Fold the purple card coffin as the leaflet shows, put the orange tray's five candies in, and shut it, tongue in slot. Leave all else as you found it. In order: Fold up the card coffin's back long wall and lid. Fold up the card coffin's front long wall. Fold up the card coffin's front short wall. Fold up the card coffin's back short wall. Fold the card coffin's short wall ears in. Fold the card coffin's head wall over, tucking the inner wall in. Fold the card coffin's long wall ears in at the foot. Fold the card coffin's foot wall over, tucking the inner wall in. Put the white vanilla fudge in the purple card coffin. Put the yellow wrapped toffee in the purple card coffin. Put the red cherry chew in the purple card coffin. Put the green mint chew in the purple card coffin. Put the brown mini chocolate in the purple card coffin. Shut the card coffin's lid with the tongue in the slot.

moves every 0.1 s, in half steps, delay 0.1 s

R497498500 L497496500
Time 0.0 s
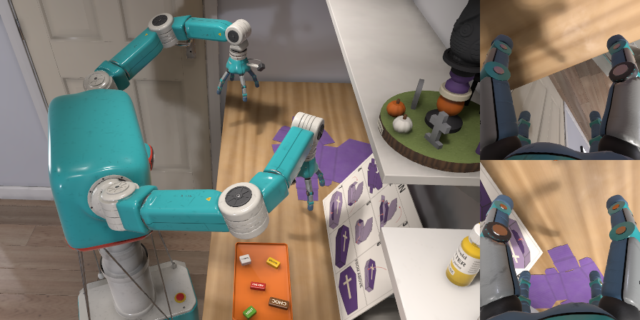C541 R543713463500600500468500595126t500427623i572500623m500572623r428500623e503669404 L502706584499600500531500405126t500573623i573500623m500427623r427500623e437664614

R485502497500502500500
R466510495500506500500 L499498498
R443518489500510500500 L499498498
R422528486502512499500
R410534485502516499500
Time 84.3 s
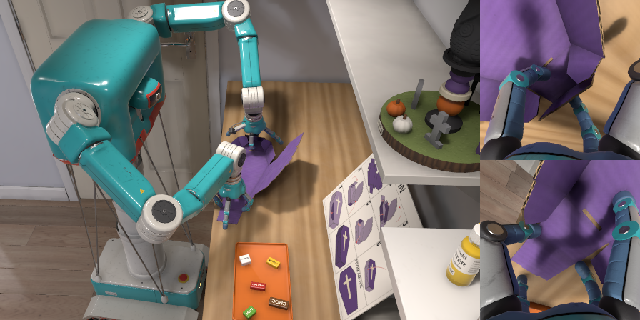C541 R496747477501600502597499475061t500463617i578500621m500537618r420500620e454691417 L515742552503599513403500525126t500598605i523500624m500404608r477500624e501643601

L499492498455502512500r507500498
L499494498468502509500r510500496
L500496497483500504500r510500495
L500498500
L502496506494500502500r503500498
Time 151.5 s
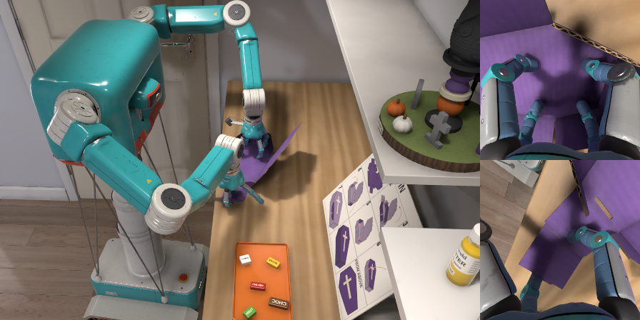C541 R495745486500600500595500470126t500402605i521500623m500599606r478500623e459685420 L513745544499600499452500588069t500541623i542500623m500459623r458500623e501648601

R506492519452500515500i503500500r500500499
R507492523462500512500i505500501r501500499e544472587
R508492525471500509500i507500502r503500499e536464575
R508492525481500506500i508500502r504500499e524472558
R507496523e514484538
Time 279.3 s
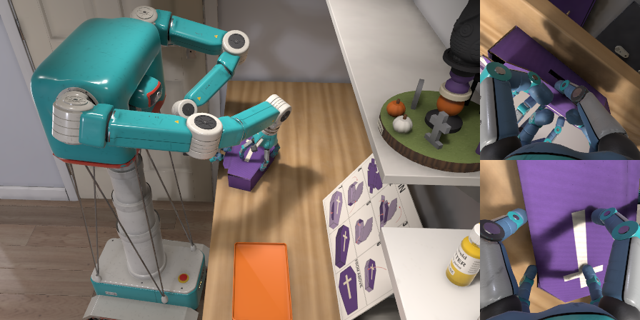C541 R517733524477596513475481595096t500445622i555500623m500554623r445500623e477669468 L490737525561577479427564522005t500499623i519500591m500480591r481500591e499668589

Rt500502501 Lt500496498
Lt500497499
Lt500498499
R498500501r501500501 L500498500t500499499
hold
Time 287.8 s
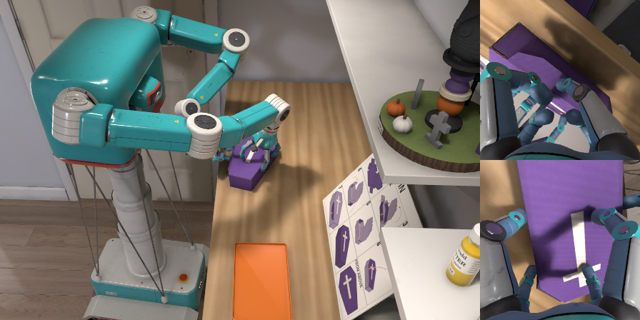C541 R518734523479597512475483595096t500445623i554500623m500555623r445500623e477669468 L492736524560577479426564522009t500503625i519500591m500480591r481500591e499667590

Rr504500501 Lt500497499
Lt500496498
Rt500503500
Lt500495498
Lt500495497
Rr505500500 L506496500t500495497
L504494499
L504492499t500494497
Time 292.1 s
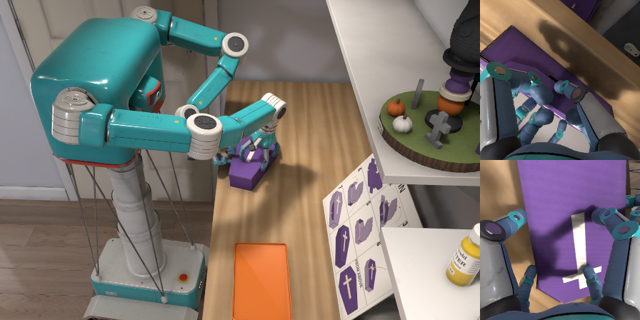C541 R518734524484598510474486596096t500445623i555500623m500555623r445500623e478668467 L494740524565572477431569521006t500500623i519500591m500480591r481500591e499671589

L486494502500498503500
Ri499500500r507500501 L476488503501498504500
Rt500501500 L469482503502500506500
Rt500499500r504500500 L467478505502500506500t500499499
Rr503500500 L471480504502500506500t500498499e502492493
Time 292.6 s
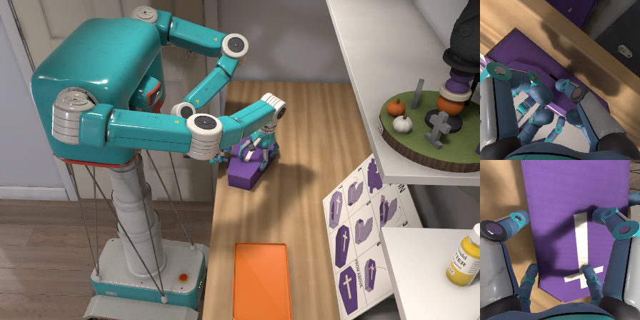C541 R517734524483598510474486596095t500447623i556500623m500555623r448500624e478668467 L490739525564574478429567521008t500502625i519500591m500480591r481500591e498671589

Rt500498500m500498500 L480486501501500504500t500498499e502492493
Rt500499500r502500500 L489492502
Ri498500500
Rr501500500
Ri498500501
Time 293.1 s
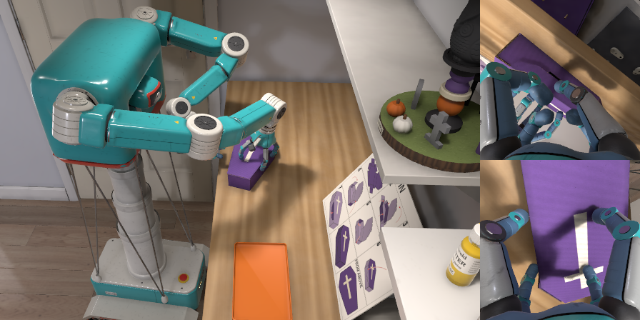C541 R517734524483598510474486596096t500446623i555500623m500556623r448500623e478668467 L485736526561576479427564522006t500500624i519500591m500480591r481500591e498670588

Rt500496500i502500501m500501501r496500500 L500496503501500502500
R499494498t500488500i512500501m500511501r486500500 L500486521505504509500
R499488498499500498500t500485500i521500499m500520499r478500499 L502474546509508519500
R496474495499500496500t500488500i516500499m500517499r483500499 L508462573516512531500e515428593
R490460488498500494500i507500499m500507499r492500499 L509452593521514540500e506406617
R472444474495500491500t500496500i499500500 L506446598522516544500e490402623
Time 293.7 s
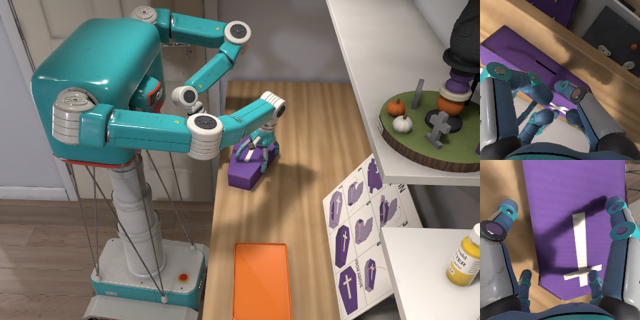C541 R517732523484598509474487596126t500431623i573500623m500573623r428500623e478667465 L486731536548586482420552531006t500500624i519500591m500480591r481500591e501661600

R454434463494500487500t500498500 L505448597521516543500
R446428457493500485500i499500500e498446422 L504456578517514535500
R446426457490500485500 L503466556514510525500
R454440466492500488500 L501482528
R466458476495500491500 L499494508503502503500
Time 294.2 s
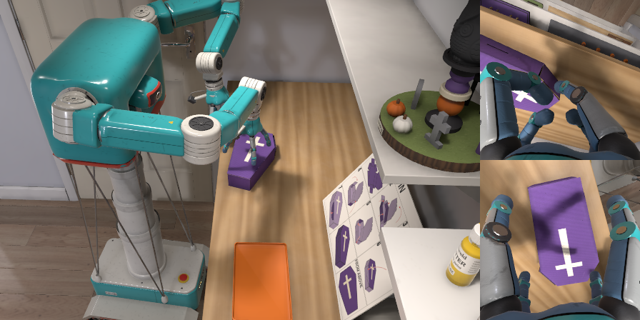C541 R506715513496600502473497596126t500427623i572500623m500573623r427500623e478654446 L487720558515599494414516548006t500500623i519500591m500480591r481500591e495640627

R481476487 L498498501501500502500
hold
hold
hold
Lt500501500
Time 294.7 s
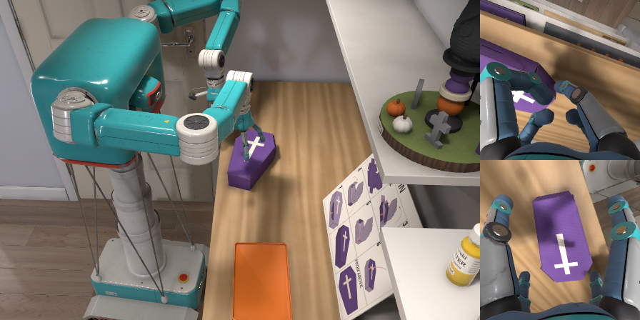C541 R502709510500600500473500596126t500427623i572500623m500573623r427500623e477650442 L487719560513599495414514548006t500500623i519500591m500480591r481500591e495639628

L498498501t500511503i503500509m500497509r497500509
Lt500534507i517500526m500483526r483500526
Lt500557504i540500532m500461532r461500532
Lt500559497i548500522m500453522r453500522
Lt500540493i535500508m500466508r465500508
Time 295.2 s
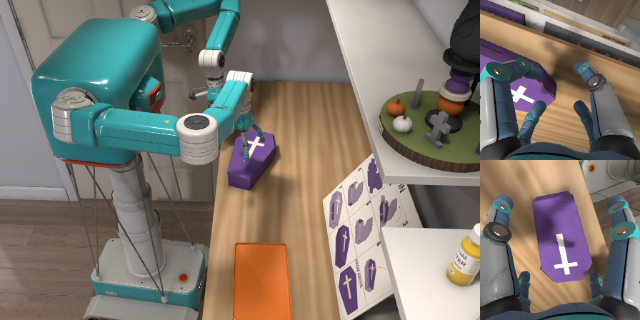C541 R502709510500600500473500596126t500427623i572500623m500573623r427500623e477650442 L487719560513599495414514548074t500543631i544500622m500456622r456500621e495639628

Lt500520494i520500499m500481499r480500499
Lm500492498
hold
Lt500501499
hold
hold
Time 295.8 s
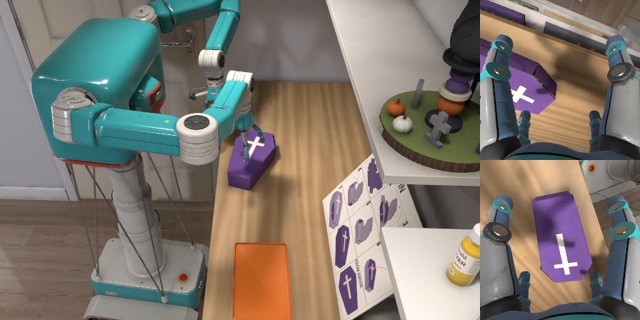C541 R502709510500600500473500596126t500427623i572500623m500573623r427500623e477650442 L487719560513599495414514548126t500573624i573500623m500428623r428500623e495639628

hold
hold
hold
hold
hold
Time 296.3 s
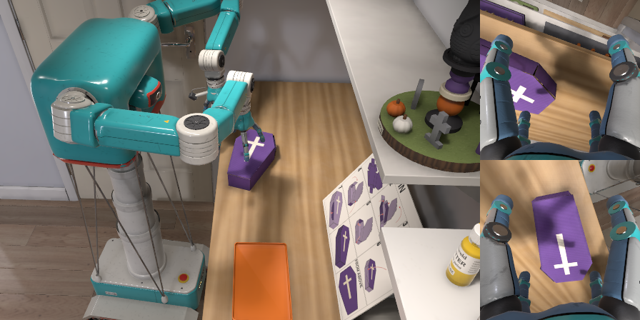C541 R502709510500600500473500596126t500427623i572500623m500573623r427500623e477650442 L487719560513599495414514548126t500573623i573500623m500427623r428500623e495639628

hold
hold
hold
hold
hold
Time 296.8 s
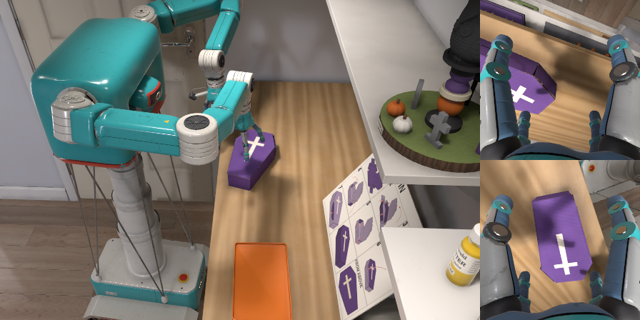C541 R502709510500600500473500596126t500427623i572500623m500573623r427500623e477650442 L487719560513599495414514548126t500573623i573500623m500427623r428500623e495639628

done
